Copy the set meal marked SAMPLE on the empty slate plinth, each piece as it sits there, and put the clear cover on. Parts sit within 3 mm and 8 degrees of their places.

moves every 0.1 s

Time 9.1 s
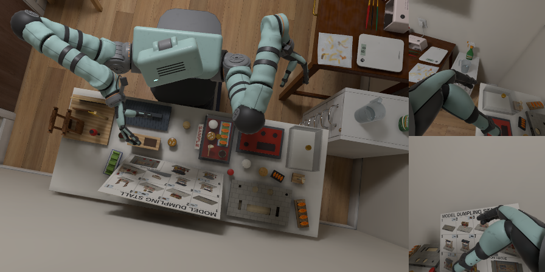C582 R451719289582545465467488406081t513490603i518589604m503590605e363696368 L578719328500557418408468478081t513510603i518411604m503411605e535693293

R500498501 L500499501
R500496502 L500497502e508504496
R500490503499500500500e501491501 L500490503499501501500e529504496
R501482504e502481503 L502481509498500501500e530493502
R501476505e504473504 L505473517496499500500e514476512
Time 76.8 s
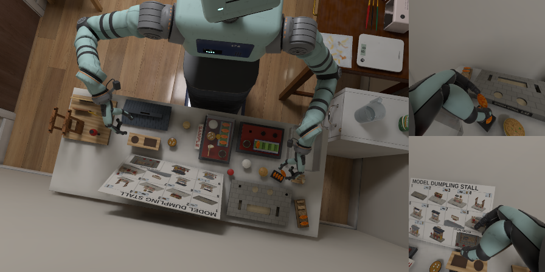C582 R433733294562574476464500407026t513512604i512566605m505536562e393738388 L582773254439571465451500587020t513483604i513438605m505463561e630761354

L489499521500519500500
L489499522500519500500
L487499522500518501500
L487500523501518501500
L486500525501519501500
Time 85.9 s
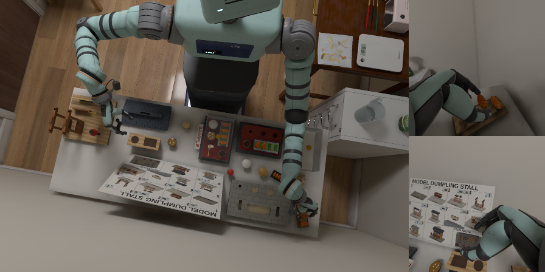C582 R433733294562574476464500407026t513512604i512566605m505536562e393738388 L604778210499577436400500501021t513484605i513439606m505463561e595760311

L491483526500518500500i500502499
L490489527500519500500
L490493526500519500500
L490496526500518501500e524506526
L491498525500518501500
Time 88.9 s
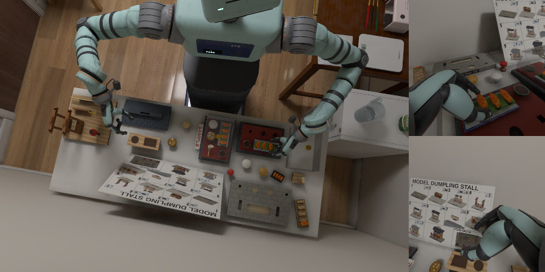C582 R433733294562575476464500407026t513512604i512566605m505536562e393738388 L572780279437577511517500599020t513484605i513439605m505463561e645743359

L500500501502502501500
L500501500
L500501500
L500501501
L501502502
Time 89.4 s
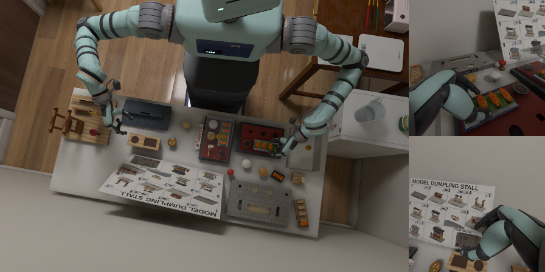C582 R433733294562575476464500407026t513512604i512566605m505536562e393738388 L572781279437576513519499598020t513484605i513439605m505463561e645743358

L501502501
L500501501
L500500501
hold
hold
hold
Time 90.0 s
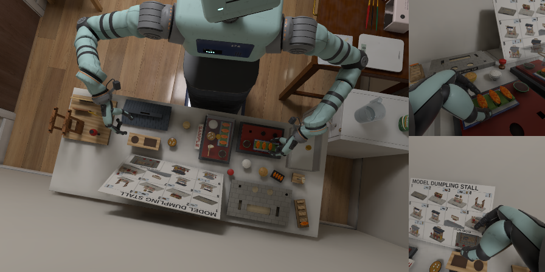C582 R433733294562574476464500407026t513512604i512566605m505536562e393738388 L572782280437576513519499598020t513484605i513439605m505463561e645744358

hold
Lt500499500i500501500
Lt501500500i500501500
Lt500501500i500499500
Lt500502500i500498500
Lt500503500i500497500
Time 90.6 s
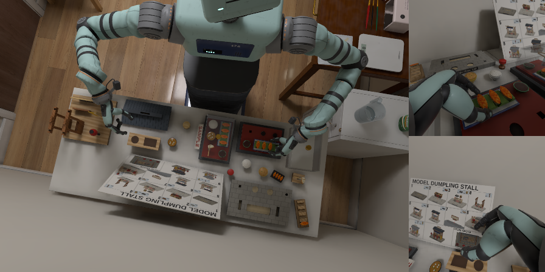C582 R433733294562574476464500407026t513512604i512566605m505536562e393738388 L572782280437576513519499598022t513485605i513438605m505463561e645744358

Lt500503500i500497500
Li500497500m500500501
hold
hold
hold
L502494500
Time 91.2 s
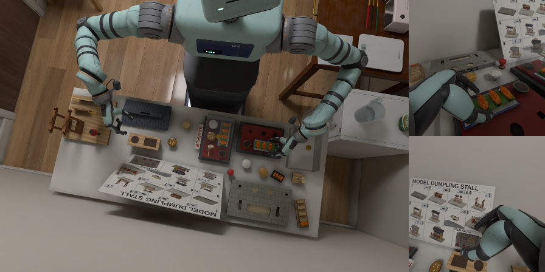C582 R433733294562574476464500407026t513512604i512566605m505536562e393738388 L573782280437576513519499598027t513488605i513434605m505463562e645744358

L506486499500499500500e503494500
L510482493500495500500t499500500
L515483484500489500500
L516487478500485500500
L514492476500483500500
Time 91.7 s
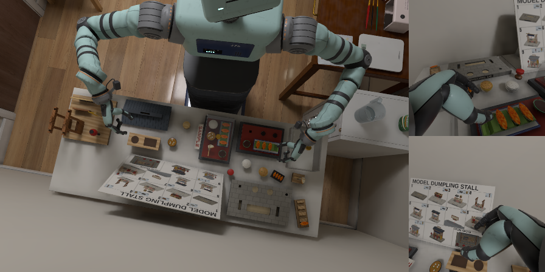C582 R433733294562574476464500407026t513512604i512566605m505536562e393738388 L579774271435576502501498600027t512488605i513434605m505463562e647741357

L512495475500482500500
L511497477499482500500
L510498478499482499500
L510498479500482499500
L509499480500481499500
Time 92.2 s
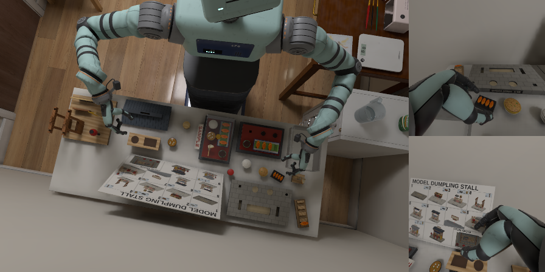C582 R433733294562575476464500407026t513512604i512566605m505536562e393738388 L585773257438576481467498595027t512488605i513434605m505463562e641749353

L509499480499481499500
L508499480499482500500
L507499481500482500500
L507499481500482499500
L508499481499482499500
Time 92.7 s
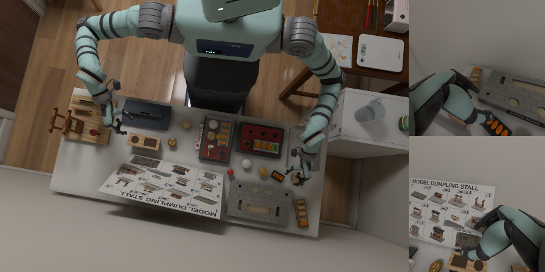C582 R433733294562575476464500407026t513512604i512566605m505536562e393738388 L590773245449576461437498578027t512488605i513434605m505463562e631759346

L508499481499482499500
L507500481500482499500
L507500481500482499500
L507499481500482499500
L507499480500482499500
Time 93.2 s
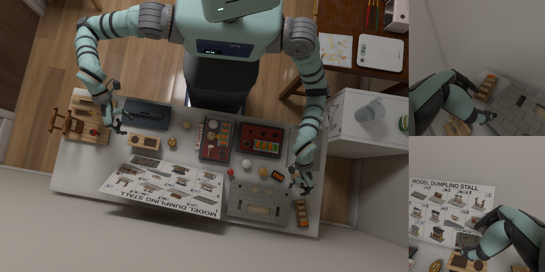C582 R433733294562575476464500407026t513512604i512566605m505536562e393738388 L595774234465577446415499553027t512488605i513434605m505463562e618765336

L508499480500482499500
L508499479500482499500
L508499478500482499500
L508500477500482499500
L508500476500482499500
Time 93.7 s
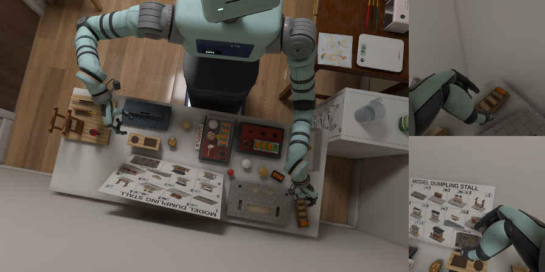C582 R433733294562575476464500407026t513512604i512566605m505536562e393738388 L600774220486577438402499521027t512488605i513434605m505463562e604766323

L508500475499482499500e479486470
L509502473499482499500e481481468
L509504474500484500500
L508507477500486500500
L505506484500490499500
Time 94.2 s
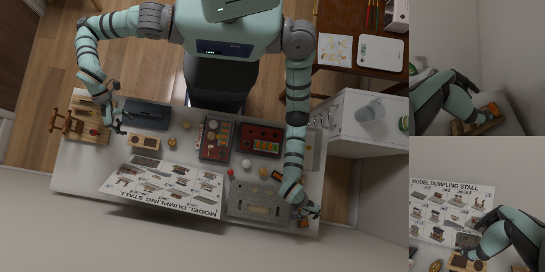C582 R433733294562575476464500407026t513512604i512566605m505536562e393738388 L605776207504576436400499493027t512488605i513434605m505463562e593756306

L502502494
hold
hold
hold
L501507497t500501500i500499500
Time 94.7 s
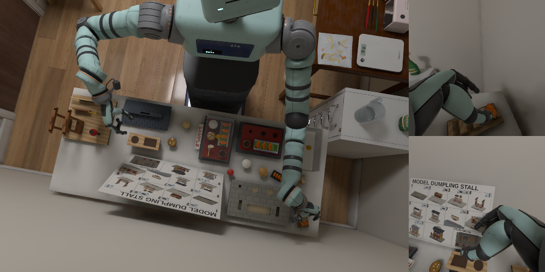C582 R433733294562574476464500407026t513512604i512566605m505536562e393738388 L605778205507577436401500490027t512488605i513434605m505463562e591754304

L501515493
L502517492
L501516493
L501513495
L501508496
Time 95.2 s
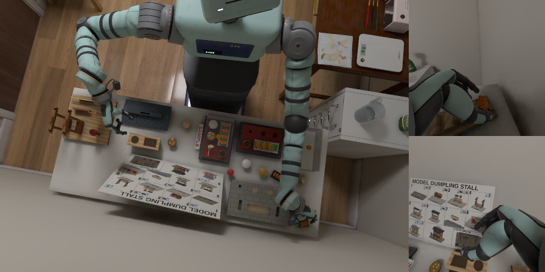C582 R433733294562574476464500407026t513512604i512566605m505536562e393738388 L606786201507577436401501490028t512488605i513433605m505463562e589750301

L501504499
hold
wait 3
Lt500497500i500503500
Lt500495500i500505500
Lt500495500i500505500
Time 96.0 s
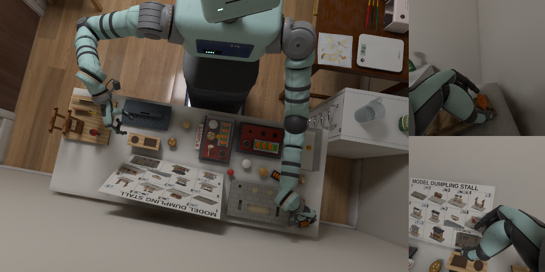C582 R433733294562574476464500407026t513512604i512566605m505536562e393738388 L606788200507577436401500490025t512487605i513435605m505463562e589749300

Lt500495500i500505500
Lt500495500i500505500
Lt500499500i500501500
L501497501
L501491501500502500500m500500499
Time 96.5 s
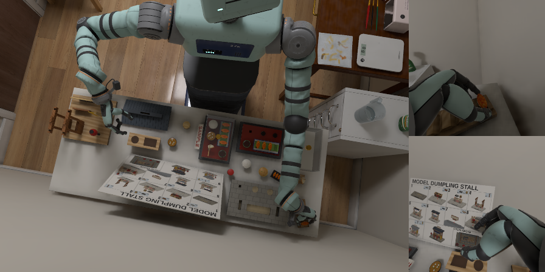C582 R433733294562574476464500407026t513512604i512566605m505536562e393738388 L606787200507577436400500490021t512484605i513438606m505463562e589749300

L501483502500504501500
L499475507500508501500t500497499i500503499
L498471513500512500500e521514517
L496473520499515500500
L493478526500518500500i500502500
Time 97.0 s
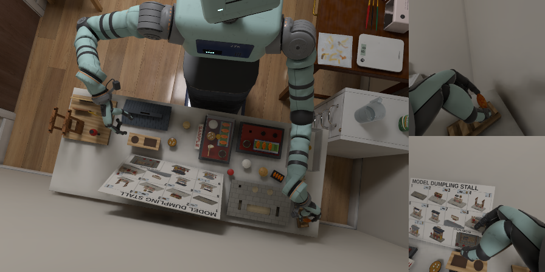C582 R433733294562574476464500407026t513512604i512566605m505536562e393738388 L604775206495577436400500508020t512484604i512439605m506463561e598756308

L493484529500519500500
L492491530500519500500
L492495529500519500500e526509529
L492497528500519501500e527505528
L492498528500518501500e526503527
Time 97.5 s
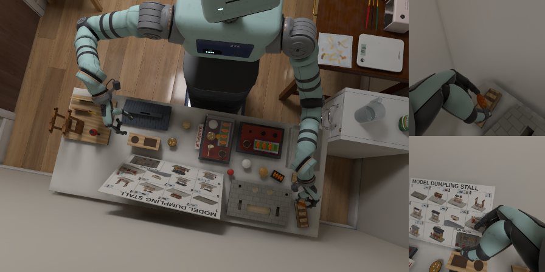C582 R433733294562574476464500407026t513512604i512566605m505536562e393738388 L598770223471576442411500545020t512483604i512438605m506463561e611763324

L492499527500518500500
L492500526501519501500
L493499526501519501500
L493499526500519501500
L493499526500519501500
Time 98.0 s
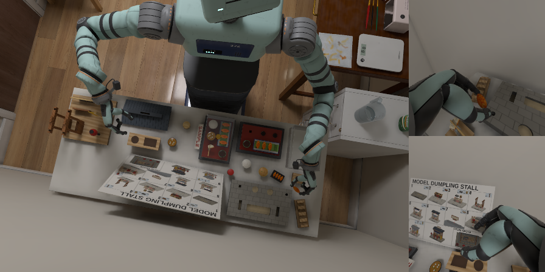C582 R433733294562574476464500407026t513512604i512566605m505536562e393738388 L594770236455577454429500570020t512483604i512438605m506463561e624762338

L493499525500519501500
L492499525500519501500
L492499526500519500500
L492499526501519500500
L492499526501519501500
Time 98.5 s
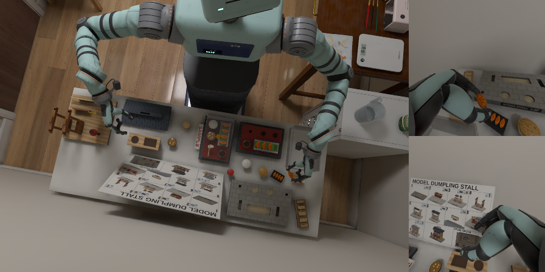C582 R433733294562574476464500407026t513512604i512566605m505536562e393738388 L588770252441577475461500592020t512483604i512438605m506463561e636754349

L492499527500518501500
L491500528500518501500
L491500528500519501500
L490502530501519501500
L489504531501519500500
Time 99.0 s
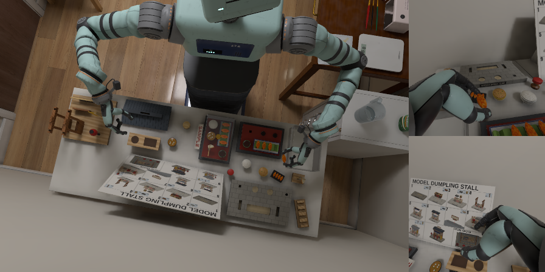C582 R433733294562574476464500407026t513512604i512566605m505536562e393738388 L582772268436577497495500600020t512483604i512438605m506463561e645744357

L490509530500517500500
L491514526500515501500
L494516518501512501500
L498515509501508500500
L499509503
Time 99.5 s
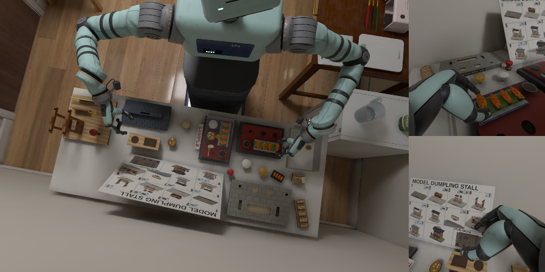C582 R433733294562575476464500407026t513512604i512566605m505536562e393738388 L579779278437577511517500599020t512483604i512438605m506463561e646742361

hold
hold
hold
L500500502500499501500
L500501502500498501500
L500501501
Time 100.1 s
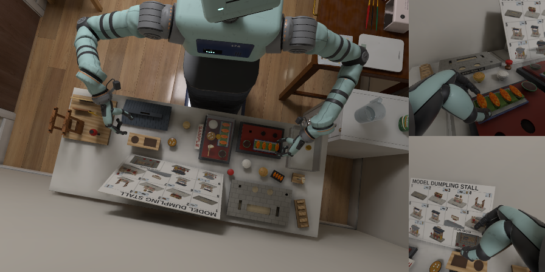C582 R433733294562575476464500407026t513512604i512566605m505536562e393738388 L579780279436576511516500599020t512483604i512438605m506463561e646743362

L500502500
L500502500
L500501501
L500501501
L500501501
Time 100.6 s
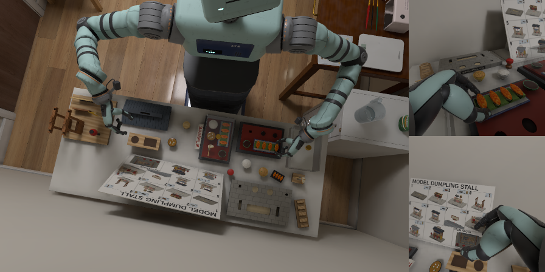C582 R433733294562575476464500407026t513512604i512566605m505536562e393738388 L579782279436576510516500599020t512483604i512438605m506463561e645744362

L500500501
hold
L500499501
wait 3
Lt500499500i500501500
Lt501500500i500501500
Lt500501500i500499500
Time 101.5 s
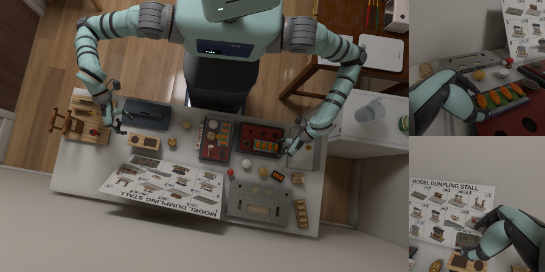C582 R433733294562574476464500407026t513512604i512566605m505536562e393738388 L579782279436576510516500599020t512483604i512438605m506463561e645744362

Lt500502500i500498500
Lt500503500i500497500
Lt500503500i500497500
hold
Lm500500501
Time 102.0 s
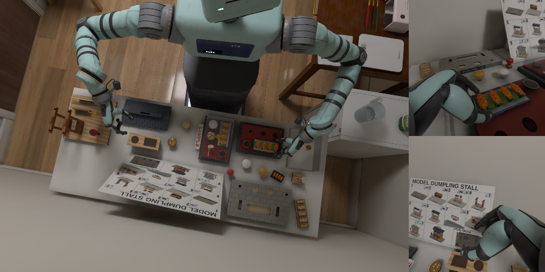C582 R433733294562575476464500407026t513512604i512566605m505536562e393738388 L579782279436576510516500599025t512487604i512435605m506463561e645744362

L502494501
L506485500
L508478500
L507474500
L504479500
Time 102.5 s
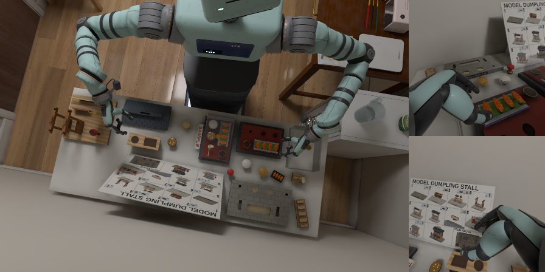C582 R433733294562575476464500407026t513512604i512566605m505536562e393738388 L582773278436576510516500599026t512487604i512434605m506463562e648738362

L501490501
L500497501
L500499501499500500500
hold
hold
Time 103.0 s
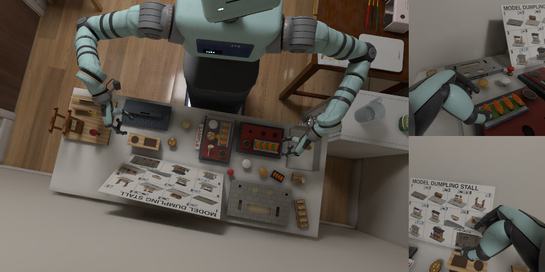C582 R433733294562575476464500407026t513512604i512566605m505536562e393738388 L582772278436576510515500599026t512487604i512434605m506463562e649737362

B496501500
B485502500
B470503499
B457504499
B449505499
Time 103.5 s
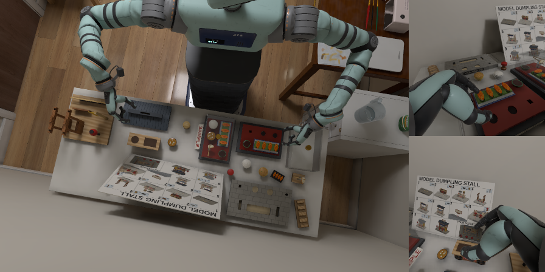C582 R436733309562575476463500407026t513512604i512566605m505536562e396738401 L585772293436576510516500599026t512487604i512434605m506463562e652736374

L501497504 B446505499
B449504499
B459504499
B472503500
B487501500
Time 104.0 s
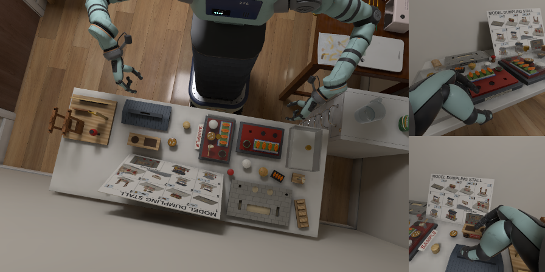C582 R441733332562574475463499407026t513512604i512566605m505536562e401738424 L589771315436576510516501599026t512487604i512434605m506463562e656737396

hold
hold
hold
hold
hold
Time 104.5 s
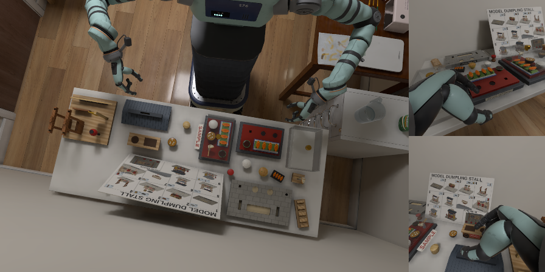C582 R441733331562575475463500407026t513512604i512566605m505536562e401738425 L589772314436576510516500599026t512487604i512434605m506463562e656737397

L493495499t500505500i500495500
L482493492500499500500t500506500i500494500
L472493488
L463493486500498500500
L456492484e481524465
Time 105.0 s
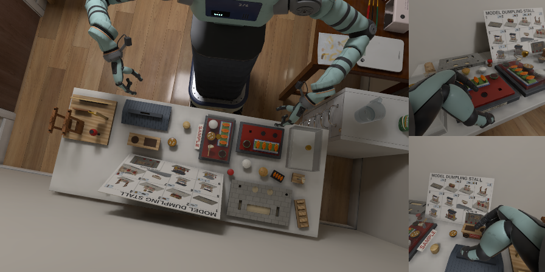C582 R441733331562575475463500407026t513512604i512566605m505536562e401738425 L575769308436576509514500599034t512493604i512429605m506463562e654740387

L453489483499498500500e474527461
L452487482499497500500e470523458
L452486481500497500500e467519457
L452486481500497500500e463517457
L452486482500496500500e460514459
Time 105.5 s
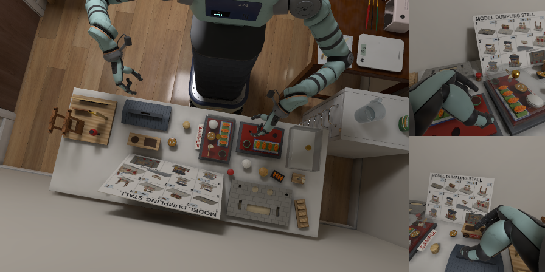C582 R441733331562575475463500407026t513512604i512566605m505536562e401738425 L550764299436576506510500600034t512493604i512429605m506463562e637752364

L451488484499496500500e456511463
L450490486499497500500e454509467
L449494489500497500500
L448497491500496500500
L448500493499496500500
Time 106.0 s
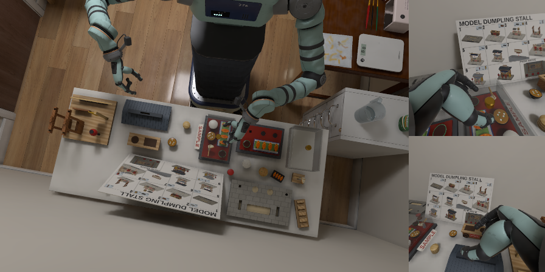C582 R440733331562575475463500407026t513512604i512566605m505536562e401738425 L519760290436577502502500600035t512493604i512429605m506463562e611757347

L448504495499497500500
L448508496500497500500
L449511497500497501500
L450514497499497501500e456498496
L451517498499497500500e463488490
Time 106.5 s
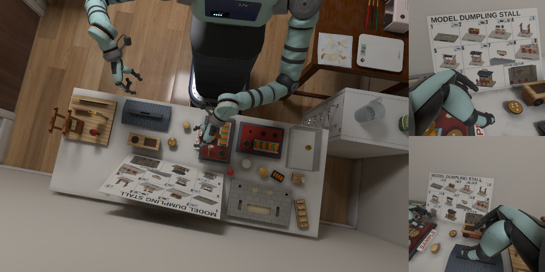C582 R440733331562575475463500407026t513512604i512566605m505536562e401738425 L493765288436576498498500600035t512493604i512429605m506463562e585758342

L455519499500497500500e469481486
L461521498500497500500e469485492
L470520499e472493500
L480518500
L491511501
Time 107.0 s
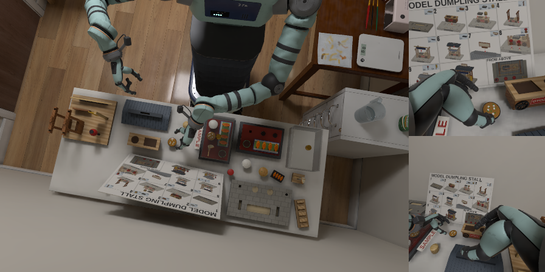C582 R440733331562574475463500407026t513512604i512566605m505536562e401738425 L473776286436577496494501600035t512493604i512429605m506463562e569751339

hold
hold
hold
L498507499500499500500
L494515497
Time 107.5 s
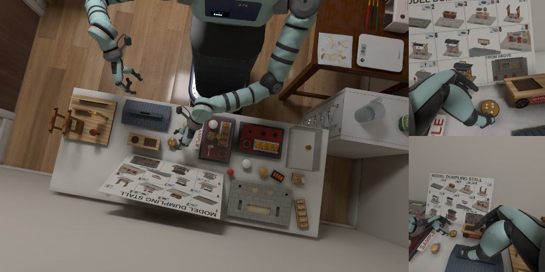C582 R441733331562574475463500407026t513512604i512566605m505536562e401738425 L472779286436577495493501600035t512493604i512429605m506463562e568752339

L492517498
L493517499500500501500
L495514500
L497509500
L499503501
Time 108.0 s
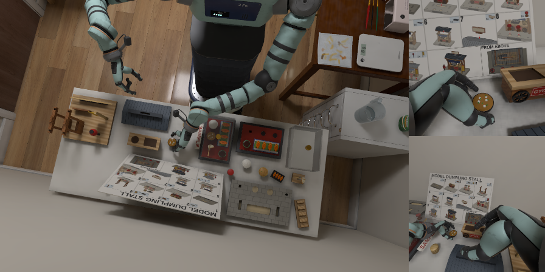C582 R440733331562574475463500407026t513512604i512566605m505536562e401738425 L468788285435576496493500600035t512493604i512429605m506463562e563752342

hold
hold
Lt500496500i500503500
Lt500494500i500505500
hold
Lt500495500i500505500
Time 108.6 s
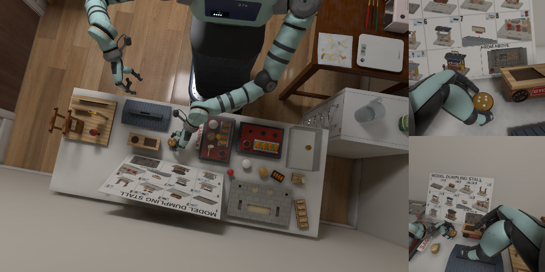C582 R440733331562574475463500407026t513512604i512566605m505536562e401738425 L468788285436576495493500600027t512488604i512433605m506463562e563752342

Lt500496500i500505500
Li500505500
Lt500496500i500505500
Lt501498500i501503500
Lt501494499i501506499m500500499
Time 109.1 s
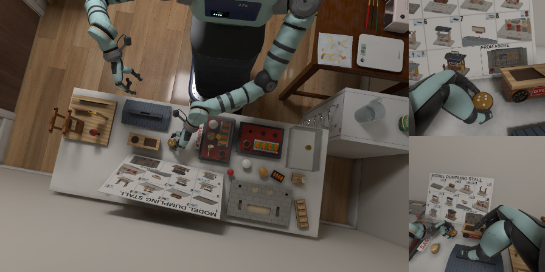C582 R440733331562574475463500407026t513512604i512566605m505536562e401738425 L468788285436576495493500600023t513486605i513437606m506463562e563752342

Lt501490498i502510498m500500497
L501497501t500489498i501510498
L501491501t500488498i501511498m500500497
L503484501m500500497
L508476501500499500500t501489498e508496493
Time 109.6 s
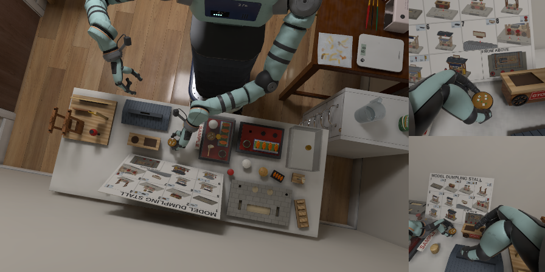C582 R440733331562574475463500407026t513512604i512566605m505536562e401738425 L469784285436576495493500600021t512484604i513438605m506463558e563752341

L514470501m500500497
L525468501500499500500
L534467502500498500500
L539468502500498500500i501511498m500500498e534499492
L542470501500498500500e537495491
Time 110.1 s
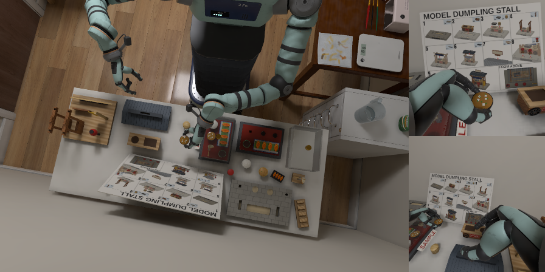C582 R440733331562574475463500407026t513512604i512566605m505536562e401738425 L485767285436576493490501599021t512484604i513438605m506463555e577752337

L544472501501498500500e536497495
L546474500501498500500m500499498e535499498
L547477499500498500500e536498500
L548481499500498500500e537497503
L550487501500497500500e539498507
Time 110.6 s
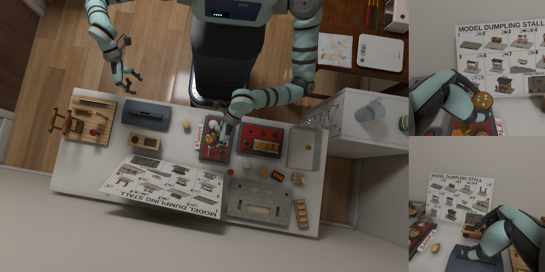C582 R440733331562574475463500407026t513512604i512566605m505536562e401738425 L510755285436576490485501599022t512484604i513438605m506462552e598751337

L551494503
L551501506501498500500
L551507508501497500500
L550512509500497500500
L548515510500498500500
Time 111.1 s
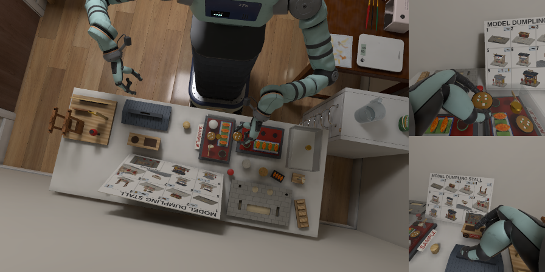C582 R440733331562574475463500407026t513512604i512566605m505536562e401738425 L538759288436576487481500598022t512484604i513438605m506462552e621752348

L547519510500498500500
L545522510500498500500
L542524510501498500500e532494534
L539526510501498500500e528493533
L533525509500498499500e520496529
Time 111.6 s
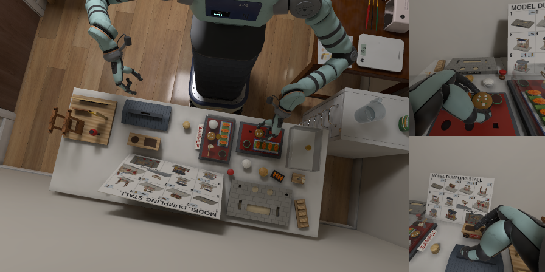C582 R441733331562574475463500407026t513512604i512566605m505536562e401738425 L561772293437576485477500597022t512484604i513438605m506462552e640750367

L526523507
L517519504500499500500
L509514502
L503507502
hold
